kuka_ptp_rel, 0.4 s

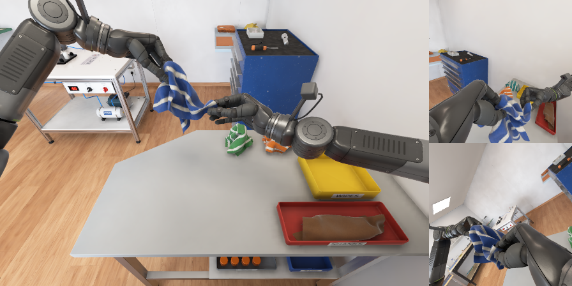R joints 90 50 -94 115 152 10 20, 488 3 325, -5 100 -5, 100 5 5, 0, tips 15 41 124, 23 51 126, 4 47 125, -13 47 122, -28 49 109. L joints 87 38 -50 75 113 -75 15, 539 108 385, -33 -62 -71, -80 58 -14, 0, tips 13 -39 125, 20 -50 126, 3 -51 127, -13 -49 122, -28 -51 109. Torso joints 278. Base. Head 0 40. Camera 104 0 573, 73 0 -68, 0 -100 0

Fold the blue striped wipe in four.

R: PTP_REL {A1 14.82, A2 -0.65, A3 -13.04, A4 -0.05, A5 -1.08, A6 -1.05, A7 5.89}
L: PTP_REL {A1 -2.60, A2 2.45, A3 1.25, A4 1.77, A5 1.49, A6 1.63, A7 1.23}
L: GRIP(38.3)
L: SET_thumb({thumb_x -1.0, thumb_y 31.3, thumb_z 4.6})
L: SET_index({index_x 0.8, index_y -26.7, index_z 1.8})
L: SET_middle({middle_x 0.4, middle_y -22.1, middle_z 0.3})
L: SET_ring({ring_x -0.3, ring_y -20.6, ring_z -0.2})
L: SET_little({little_x 1.2, little_y -16.8, little_z -0.4})
